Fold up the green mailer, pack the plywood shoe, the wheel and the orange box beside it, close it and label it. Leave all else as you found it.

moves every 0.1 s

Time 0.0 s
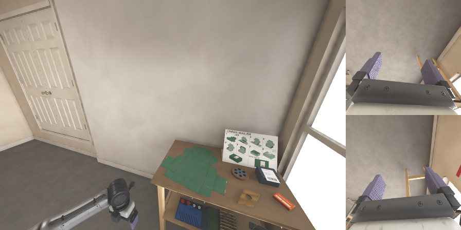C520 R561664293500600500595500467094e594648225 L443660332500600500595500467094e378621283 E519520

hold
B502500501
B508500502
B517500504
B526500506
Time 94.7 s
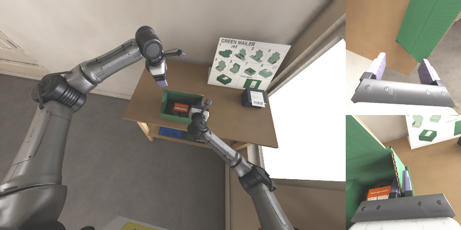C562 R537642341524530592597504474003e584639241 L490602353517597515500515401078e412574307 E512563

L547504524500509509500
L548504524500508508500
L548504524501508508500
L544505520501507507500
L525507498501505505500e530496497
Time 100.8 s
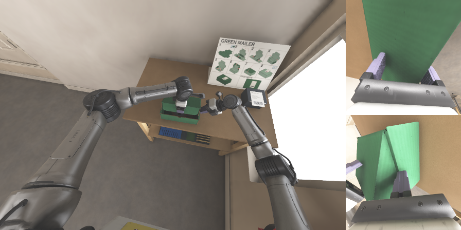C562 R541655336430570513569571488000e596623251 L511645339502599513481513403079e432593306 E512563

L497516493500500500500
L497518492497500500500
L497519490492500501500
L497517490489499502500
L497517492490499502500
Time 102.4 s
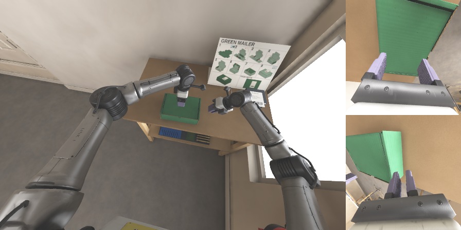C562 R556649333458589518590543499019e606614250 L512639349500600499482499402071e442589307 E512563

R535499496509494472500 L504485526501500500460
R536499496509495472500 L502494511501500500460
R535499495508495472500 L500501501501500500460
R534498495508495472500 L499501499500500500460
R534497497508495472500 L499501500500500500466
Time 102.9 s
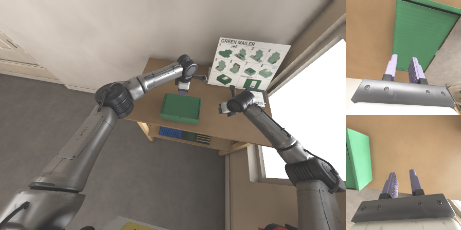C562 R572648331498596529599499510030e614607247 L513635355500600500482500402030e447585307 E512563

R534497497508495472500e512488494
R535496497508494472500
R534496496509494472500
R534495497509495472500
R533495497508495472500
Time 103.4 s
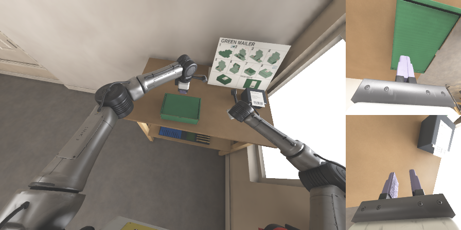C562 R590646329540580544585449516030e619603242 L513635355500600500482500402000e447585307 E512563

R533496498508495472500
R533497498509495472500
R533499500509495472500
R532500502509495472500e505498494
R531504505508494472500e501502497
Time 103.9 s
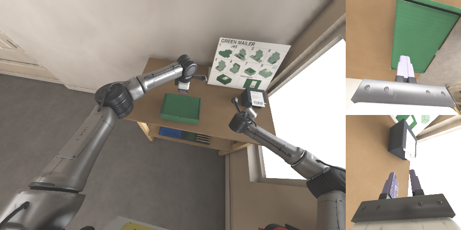C562 R607645329567545559548413511030e623602238 L513635355500600500482500402000e447586307 E512563

R531508509508494472500e497507499
R530516514509495472500e490513505
R527520517509495474500
R516514513505496484500
R506506505502499494500
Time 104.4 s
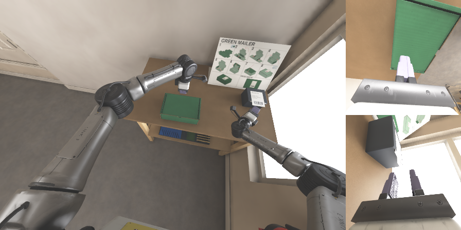C562 R622651335572500569501400500030e618607240 L513635355500600500482500402000e447585307 E512563

hold
R500501500500500500500
hold
hold
R514503512
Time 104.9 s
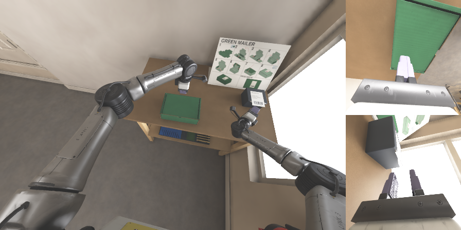C562 R622652335572499570500400500030e618608241 L513635355500600500482500402000e447585307 E512563

R527506523500501501492
R526505524
R516502516
R507501507
hold
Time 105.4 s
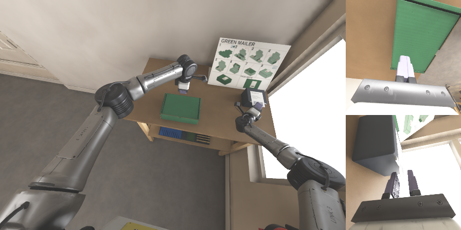C562 R632653344573500569500400499022e614609245 L513635355500600500482500402000e447585307 E512563

hold
R500500500500500500478
hold
R500500500
hold
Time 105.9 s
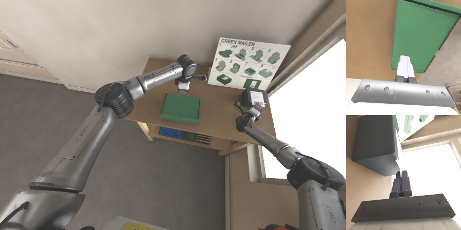C562 R632653344572500569501400500000e614609245 L513635355500600500482500402000e447585307 E512563

R500499500
R500494499
R500487497
R498476492e516484491
R498469488e520480488
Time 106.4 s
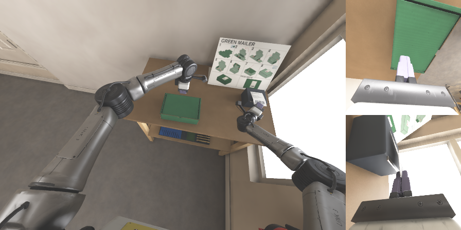C562 R632648342572500569501400500000e617606243 L513635355500600500482500402000e447585307 E512563

R499476491
R500490497
hold
hold
R475499499499500500500 L501500500
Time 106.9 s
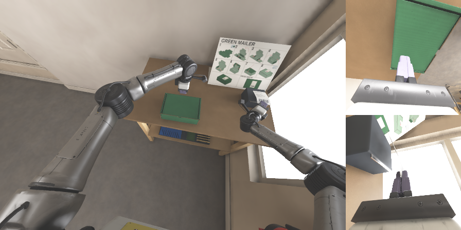C562 R631642340572500569501400500000e621602241 L513635355500600500482500402000e447585307 E512563

R450499497498500500500 L502500499500501500500
R433500496e485509514 L500500499
R434500496498500500500e482508517
R437498496498500500500e480508519
R438498496498500500500e477510519
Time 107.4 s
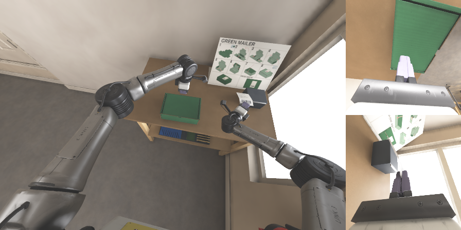C562 R602642339572503569501400503000e613606248 L514635355500600500481500402000e447585307 E512563

R436499496498500501500e473512520
R435499496498500501500e469512521
R436499497498500500500e466512522
R437499497498500500500e464511521
R437499496498500500500e460511521
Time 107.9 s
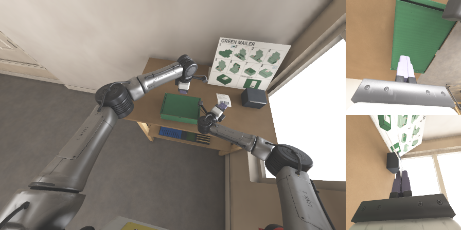C562 R569641337572506569502400507000e598612258 L514635355500600500481500402000e447585307 E512563

R437498496498500501500e457510520
R436499496498500501500e454510518
R436499496498500500500e452508517
R437499496498500500500
R437498496498500500500
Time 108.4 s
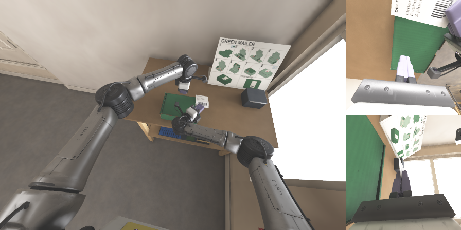C562 R539640335572509569502401510000e574617268 L514635355500600500481500402000e447586307 E512563

R437499496498500501500e444515503
R439501496498500501500e443521495
R454510495e453524487
R471518496e466524483
R489524497e479523481
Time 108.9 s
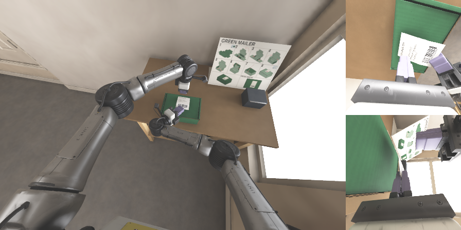C562 R511642333573512568504401513000e549626265 L513635355500600500481500402000e447585307 E512563

R497524498e488519484
R500515499e495511490
R500506500
hold
R500500500499500500500
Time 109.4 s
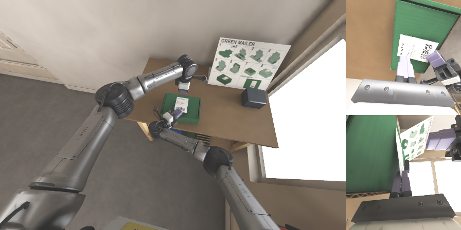C562 R509650333572511568503401513000e545632260 L514635355500600500481500402000e447585307 E512563

hold
hold
hold
hold
L500516500
L500531500
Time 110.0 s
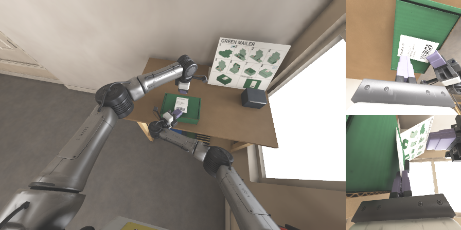C562 R509650332572512568503401514000e545632260 L514636355500600500481500402000e448586307 E512563

L500540499
L500537499e506515495
L500530500
R500500501500500500514 L500520501
R500500500 L500510501
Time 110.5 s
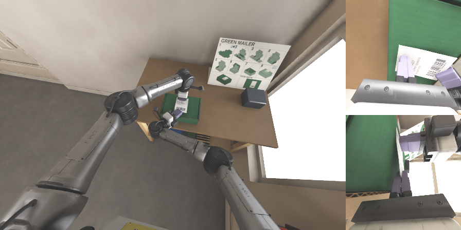C562 R509650332572512568503401514000e545632260 L513653355500600500481500402000e451594305 E512563

R500498499e500504497
R500496496e500507494
R499495491e501509492
R496496480e501514486
R494499472e500521478
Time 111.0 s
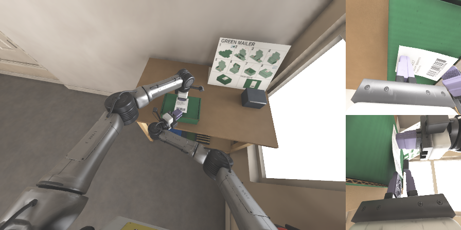C562 R508648329572512568503401514014e546635257 L514653355500600500481500402000e451594304 E512563

R494504469e498523474 L500504499
R496509474e496521474
R498518488497500500500e490517476
R500523501494500501500e486513480 L500504497
R501518505494500501500e489507488 L498504490
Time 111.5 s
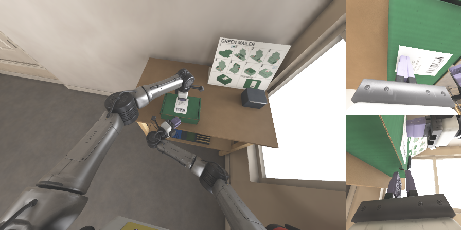C562 R507653320572514568504402517014e542645244 L514653355500600500481500402000e450594305 E512563

L496504480
L495504474
L495504472
L495504472
L495504473
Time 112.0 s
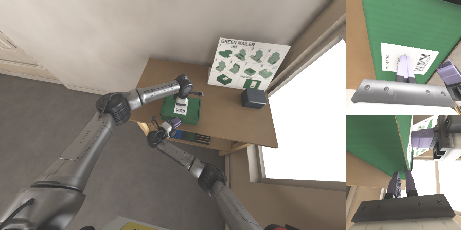C562 R507657320572517567505402520014e541646243 L511654345500600501481501402000e440597305 E512563

L495504473
L495504473e484502500
L495504473
L495504474
L497504482
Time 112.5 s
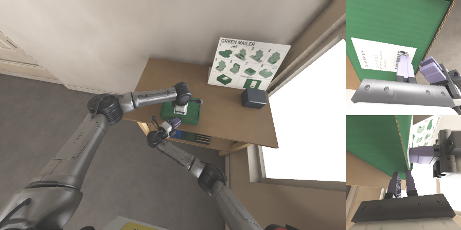C562 R507656320572517567505402521014e541646243 L509654334500600501481501402000e433598305 E512563

hold
L499503496
hold
hold
R498493487500500500540e498507487 L500492498
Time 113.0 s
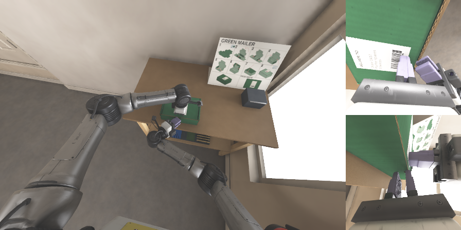C562 R507656320572517567504402521014e541646243 L509654331500600501481501402000e432598305 E512563

R499486475500500500540e498515474 L497481498499500500540
R513481471500500500540e505520464 L482470499500500500540
R531479478500500500540e513520461 L464467500500500500540
R541478483501500500540e516518460 L456463502500500500540
R543478483501501499533e515515462 L454464501499500500540
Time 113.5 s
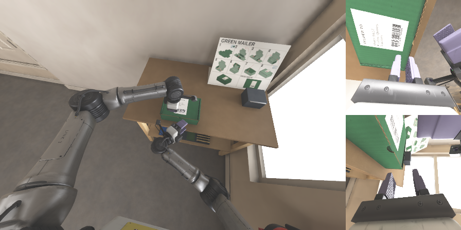C562 R514648310572518567505402521042e544655227 L499642331500600501481501402016e419591306 E512563

R542478482e516512467 L455464501500500500540
R539479483 L457466501500500500540
R526486489 L473478501500500500532
R511494496500500500500 L490491501
hold
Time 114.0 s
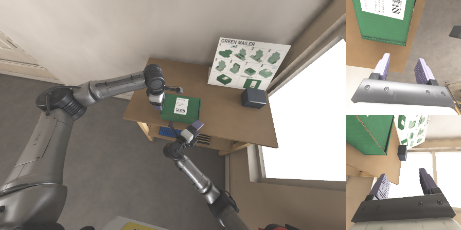C562 R531639303572517567505402520071e552658217 L481627331501600501481501402061e404584303 E512563

hold
hold
hold
hold
hold
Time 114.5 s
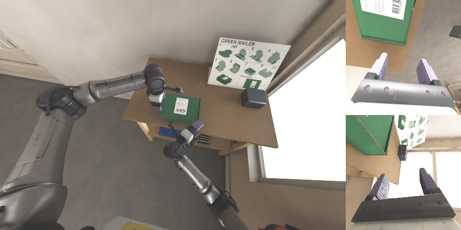C562 R531639303572517567505402521071e552658217 L481627331500600500481500402070e404584303 E512563

hold
hold
hold
hold
hold
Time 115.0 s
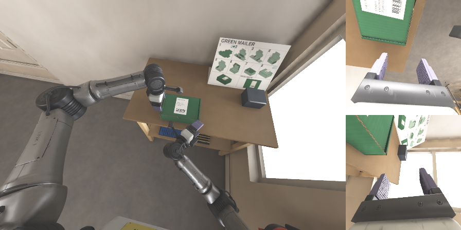C562 R531639303572517567505402520071e552658217 L481627331500600500481500402070e404584303 E512563

done
